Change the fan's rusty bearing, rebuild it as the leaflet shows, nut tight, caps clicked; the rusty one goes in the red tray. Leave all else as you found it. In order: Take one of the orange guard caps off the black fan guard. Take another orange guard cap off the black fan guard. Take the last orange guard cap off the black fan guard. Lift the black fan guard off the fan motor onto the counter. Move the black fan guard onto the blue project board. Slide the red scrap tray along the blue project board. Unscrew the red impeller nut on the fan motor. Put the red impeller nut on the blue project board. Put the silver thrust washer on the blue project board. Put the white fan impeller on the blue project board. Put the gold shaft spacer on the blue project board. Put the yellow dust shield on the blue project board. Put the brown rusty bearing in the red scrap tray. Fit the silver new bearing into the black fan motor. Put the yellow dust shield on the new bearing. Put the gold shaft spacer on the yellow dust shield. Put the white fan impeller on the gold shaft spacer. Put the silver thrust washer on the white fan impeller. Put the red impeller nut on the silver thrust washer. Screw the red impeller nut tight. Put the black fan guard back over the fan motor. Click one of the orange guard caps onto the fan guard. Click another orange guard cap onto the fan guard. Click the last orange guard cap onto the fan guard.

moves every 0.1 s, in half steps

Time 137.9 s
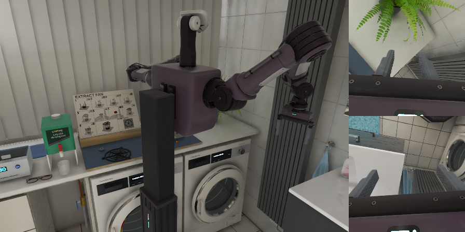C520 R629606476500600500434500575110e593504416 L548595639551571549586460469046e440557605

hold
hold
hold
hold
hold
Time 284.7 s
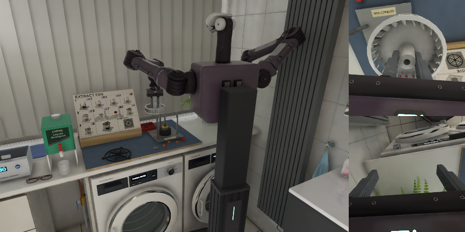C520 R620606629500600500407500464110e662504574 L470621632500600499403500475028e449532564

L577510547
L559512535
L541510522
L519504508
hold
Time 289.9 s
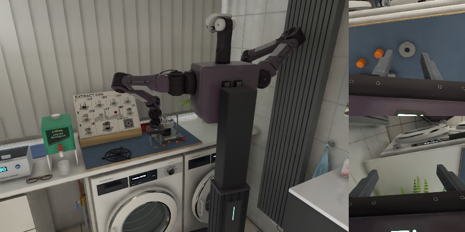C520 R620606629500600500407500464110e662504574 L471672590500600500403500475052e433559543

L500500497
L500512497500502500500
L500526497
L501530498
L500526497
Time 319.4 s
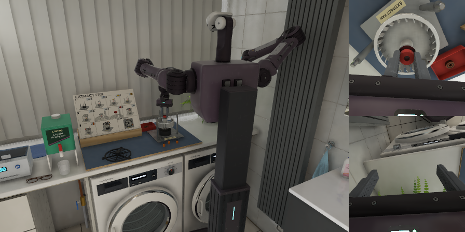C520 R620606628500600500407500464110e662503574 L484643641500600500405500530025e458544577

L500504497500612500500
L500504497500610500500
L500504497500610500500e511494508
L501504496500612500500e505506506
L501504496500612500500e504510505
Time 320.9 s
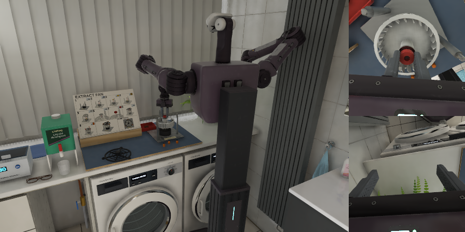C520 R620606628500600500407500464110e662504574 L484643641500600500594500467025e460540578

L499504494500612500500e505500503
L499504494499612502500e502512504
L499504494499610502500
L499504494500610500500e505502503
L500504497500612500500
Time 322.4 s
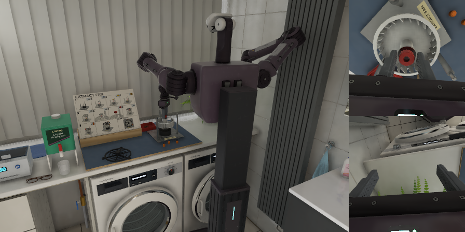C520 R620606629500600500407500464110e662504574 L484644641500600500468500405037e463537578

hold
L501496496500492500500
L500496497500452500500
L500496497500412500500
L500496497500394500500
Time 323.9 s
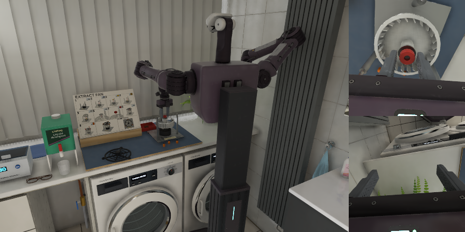C520 R620606629500600500407500464110e662504574 L484643641500600500578500563037e457548577

L500500497502392501500e507500505
L498500496501390498500
L500498497501390498500e505498503
L498500496500390500500
L500496497500390500500e505500503
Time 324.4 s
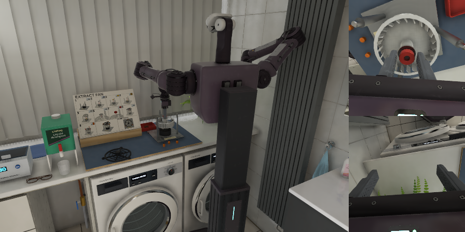C520 R620606629500600500407500464110e662504573 L484643641500600500484500599037e457548577

L501500496501390498500e505496503
L501498498501390498500e505498503
L498500496500390500500e505504506
L498498496500390500500e504508505
Re495500507 L500498497500390500500e507500505
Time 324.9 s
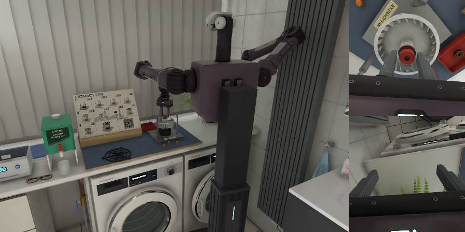C520 R620606629500600500407500464110e662503574 L484643641500600500406500534037e457548577

L498502496500392500500e505506503
L500498497501390498500e505502503
L500496497501396498500
L500498497500436500500
hold
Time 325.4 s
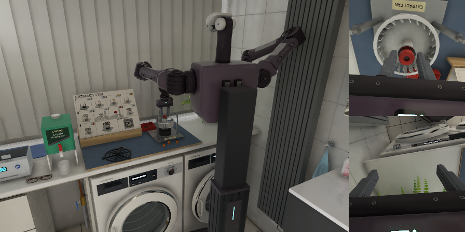C520 R620606628500600500407500464110e662504574 L484643641499600500410499456037e457549577

hold
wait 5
L500498497
hold
hold
L499498494501500498463
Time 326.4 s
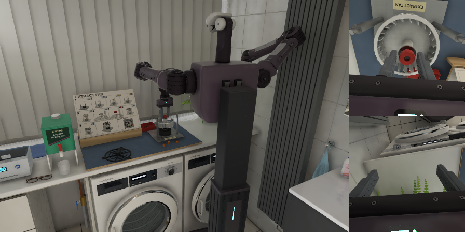C520 R620606629500600500407500464110e662504574 L484643641500600500410500456037e457549577

hold
L498498496
hold
hold
hold
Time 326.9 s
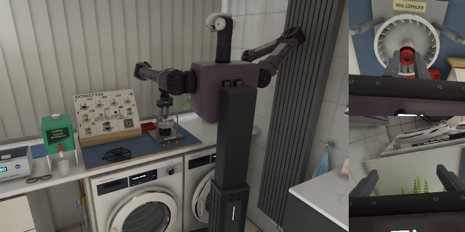C520 R620606629500600500407500464110e662504574 L484643641500600500410500456025e457549576

L500500497500524500500
L500502497500570500500e511486508
L500502497500600500500
L500502497500608503500e516476509
L500502497500610503500
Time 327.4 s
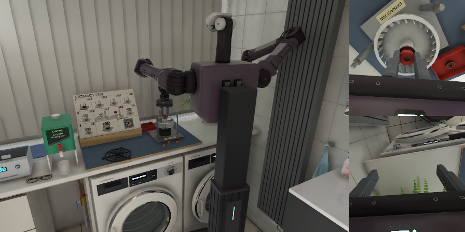C520 R620606628500600500407500464110e662504574 L484643641500600500402500521025e458545577

L501502498500610500500
L501502498500612500500e519474508
L501502498502612501500e514484508
L502502497502610501500e505500503
L502502497502610501500e503502502
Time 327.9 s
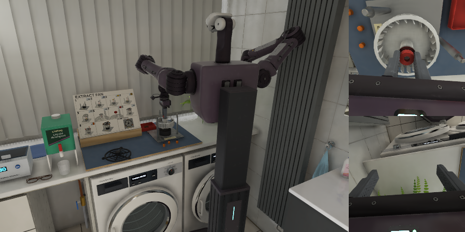C520 R619606629500600500407500464110e662504574 L484643641500600500480500598025e460540578

L502502497500610500500e505504503
L503502495500610500500e507508507
L503502495502610501500e505506506
L502502494502610501500e504506505
L502502494500610500500e505508506
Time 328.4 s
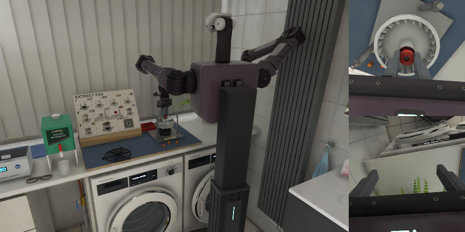C520 R620606629500600500407500464110e662504574 L484643642500600500576500565025e460540578

L502502494500610500500e505502503
L502502494500610500500e503504502
L500502493500610500500e505508506
L500502493500610500500e505506506
L500502493499610502500e505508506
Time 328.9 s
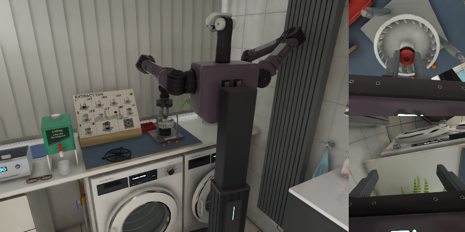C520 R620606629500600500407500464110e662504574 L484643642500600500594500466025e461540578

L500502493499610502500e503504502
L500502493500610500500e505502503
L497502493499610502500e503504502
L497502493499610502500e504510505
L497502493500610500500
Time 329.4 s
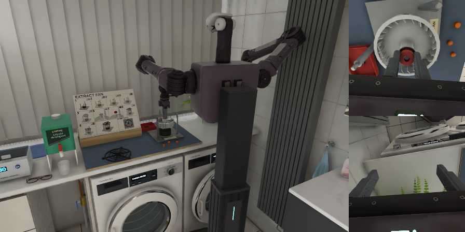C520 R620606629500600500407500464110e662504574 L485643641500600500517500401025e460540578

L496502495500610500500
L498502496500586503500
L498502496502540501500
hold
L498502496500500500500
hold
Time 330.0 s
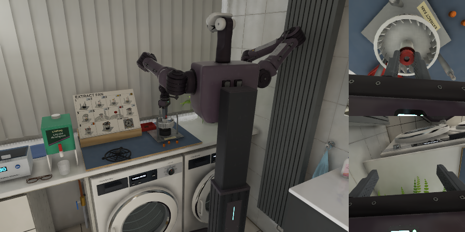C520 R620606629500600500407500464110e662504574 L485643641500600500468500405025e462537578

hold
L498502496500500500512
hold
hold
L498502496500498500500
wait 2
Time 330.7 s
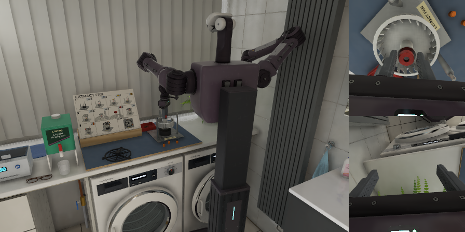C520 R620606629500600500407500464110e662504574 L484644641500600500468500405037e462537578

L500498497500474500500
L500496497500430500500
L498496496500400500500
L498496496500390500500
L498498496502390501500
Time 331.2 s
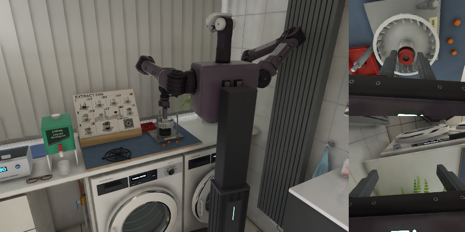C520 R620606629500600500407500464110e662504574 L484643641500600500534500406037e460542578

L498500496503390500500
L500500497501390498500
L500498497500390500500
L500498497500392500500e502514504
L500500497500392500500e505502503
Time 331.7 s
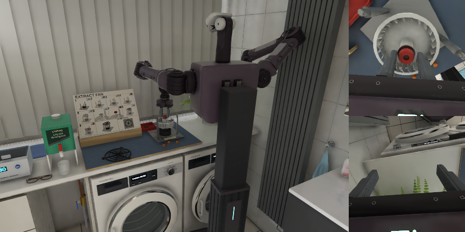C520 R620606629500600500407500464110e662504574 L484643641500600500599500483037e457548577

L500500497500390500500e507498505
L501498496500390500500
L498496499503390500500e502502501
L498502496500390500500e505496503
L498498496500390500500e507498505
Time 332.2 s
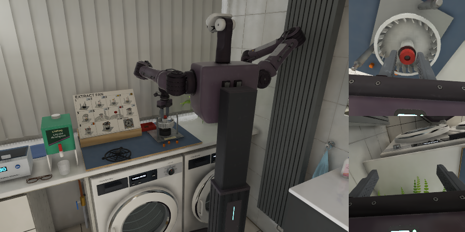C520 R620606628500600500407500464110e662504573 L484643641500600500563500577037e457548577

L500498497500390500500e505498503
L500498497500390500500
L500498497500390500500e502502504
L498500496501390498500
L500500497501390498500e503500502
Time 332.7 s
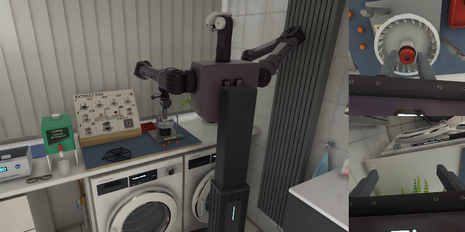C520 R620606629500600500407500464110e662503574 L484643641500600501463500593037e457549577

L499502494500390500500e505502503
L500496497500390500500e508498506
L500498497500390500500e507496505
L500498497500390500500e507500505
L500498497501390498500e503500502
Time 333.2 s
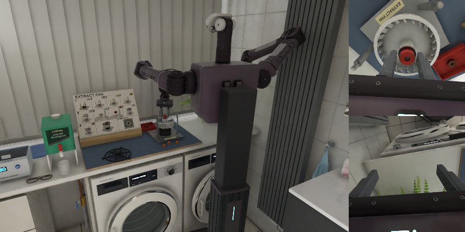C520 R620606628500600500407500464110e662504573 L484643641500600500401500514037e457548577

L500498497501390498500
L498500496500416500500e500514503
L498500496500460500500
hold
hold
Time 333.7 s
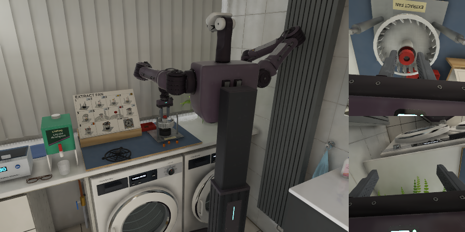C520 R620606629500600500407500464110e662504574 L484643641500600500411500455037e457549576

hold
L500498497500500500493
hold
hold
hold
hold
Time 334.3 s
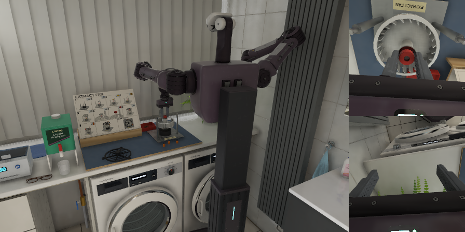C520 R620606629500600500407500464110e662504574 L484643641500600500411500455030e457549577

L500498497500502500493
hold
L500498497500500500493
hold
hold
L500500497500526500500
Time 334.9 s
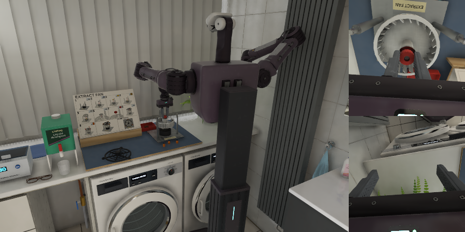C520 R620606629500600500407500464110e662504574 L484643641500600500410500456025e457549577

L500502497500572500500
L500502497500604500500e514476508
L500502497500614500500
L500502497500616500500
L500502497500616500500e517478510
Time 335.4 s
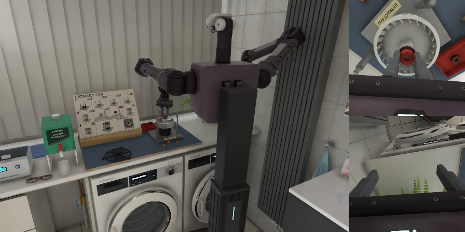C520 R620606628500600500407500464110e662504574 L484643641500600500410500544025e459544577

L500502497500616500500
L501502496500614500500e511488505
L501502496502614501500e505500503
L501502496502616501500e505508506
L501502496500616500500e507508507
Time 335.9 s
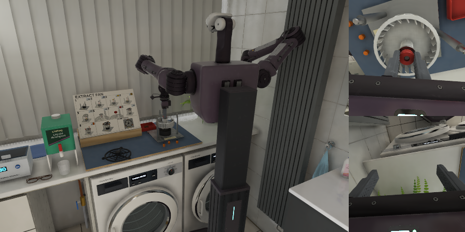C520 R620606629500600500407500464110e662504574 L484643641500600500500500600025e460540578

L501502496500614500500e505508506
L501502496502614501500e504508505
L502502494502614501500
L502502494500616500500e505502503
L502502494500616500500e502512504
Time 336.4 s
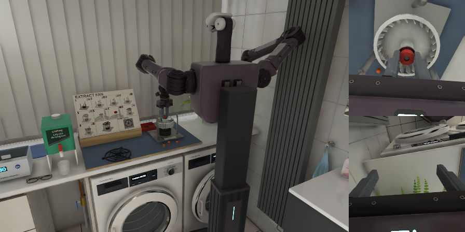C520 R620606629500600500407500464110e662504574 L484643642500600500589500546025e461540578

L502502494500590500500
L499502494500546500500
L500502497
hold
L500502497500502500504
L500502497500502500519
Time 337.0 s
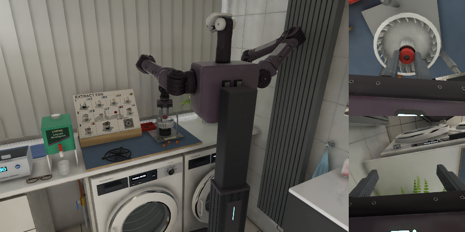C520 R620606628500600500407500464110e662504574 L484643641500600500600500507027e461540578

hold
hold
hold
hold
hold
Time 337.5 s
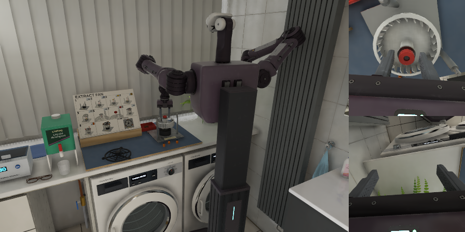C520 R620606629500600500407500464110e662504574 L484644641500600500600500507046e461540578

L500486497
L500466497
L486454485500480500500
L465454463500444500500
L444464441500420500500
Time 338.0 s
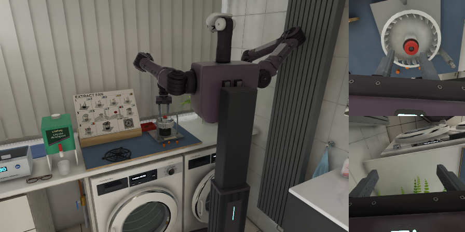C520 R620607629500600500407500464110e662504574 L481635638499600500596500526046e456536573

L429476425501414498500
L422490417501414498500
L422502417498414499500
L425512419498414499500
L426520421500414500500
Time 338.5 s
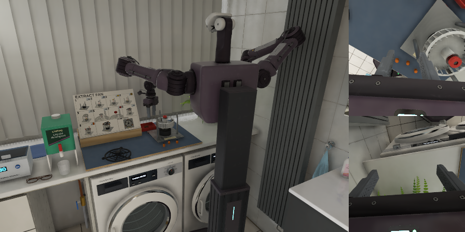C520 R619606628500600500407500464110e662504574 L460634617500600501545499589046e437540550

L426526421499416502500
L427532423500416500500e473524424
L429536425500414500500e479522426
L430540426500414500500e486526434
L431546424498414499500
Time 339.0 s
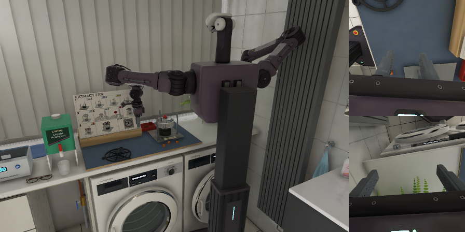C520 R619606628500600500407500464110e662504574 L442642598500600501473499596046e429548527

L432548427500414500500
L435550429500414500500
L435554429500414500500
L435556432500416500500
L437556433500416500500
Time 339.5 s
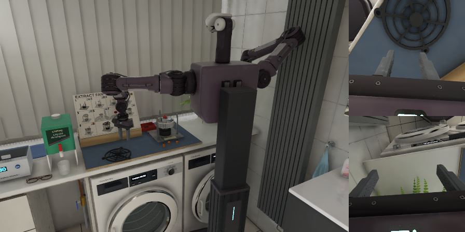C520 R619606628500600500407500464110e662504574 L423657578500600500410500545046e429555511

L447550443500414500500
L461536458499414502500
L477520474500434503500
L493506490502470501500
hold
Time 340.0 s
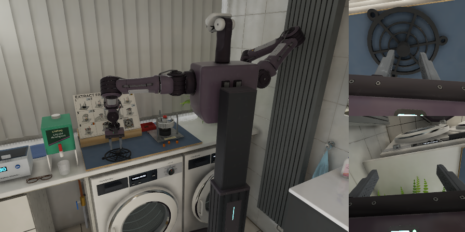C520 R619606628500600500407500464110e662504574 L411667567500600500403500475046e429557507

hold
hold
hold
L504498498
L504498501
L504498501
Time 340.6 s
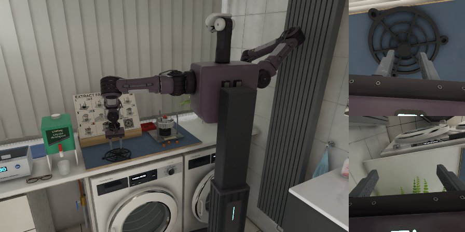C520 R619606628500600500407500464110e662504574 L412667567500600500403500475046e429557507

hold
hold
hold
L507508500
L510518503
L509522501
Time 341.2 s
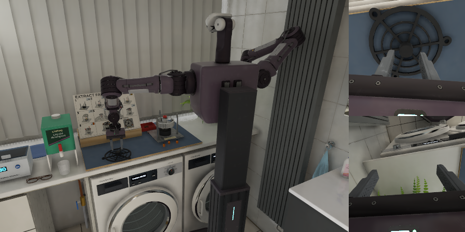C520 R619606628500600500407500464110e662504574 L413669567500600500403500475046e429557508

L504524501
L501528498
L502530497
L501518498
L501504498
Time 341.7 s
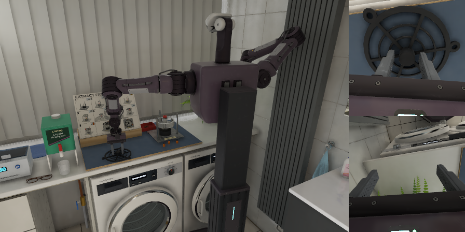C520 R619606628500600500407500464110e662504574 L413677568500600500403500475046e429558513

hold
hold
L503498500500500500460
L503498500500500500460
L503498500500500500460
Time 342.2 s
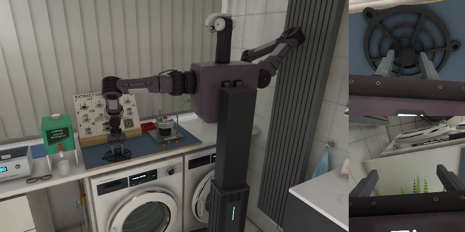C520 R619606628500600500407500464110e662504574 L413677568500600500403500475046e429558513

hold
L502498497500500500467
hold
L508486506500508500500
L520464517500524500500
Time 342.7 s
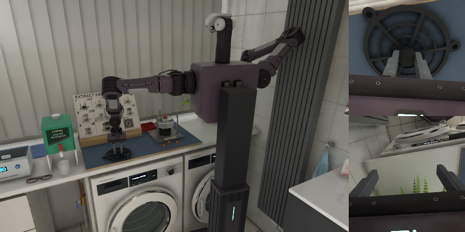C520 R619606628500600500407500464110e662504574 L414676568500600500403500477028e429558513

L531442532500536500500
L546428542499538502500
L553420550499538502500
L555420554500538500500
L555422557500538500500
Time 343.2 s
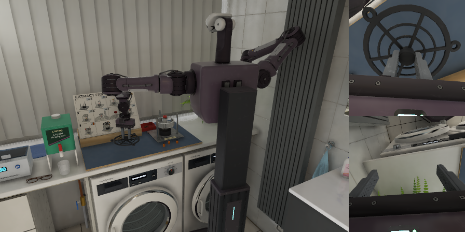C520 R619606628500600500407500464110e662504574 L427655582500600500401500517028e429555513

L557426555500538500500
L558430556498538499500e502474556
L560432560498538499500
L564436562500538500500
L568442563500538500500e514456574
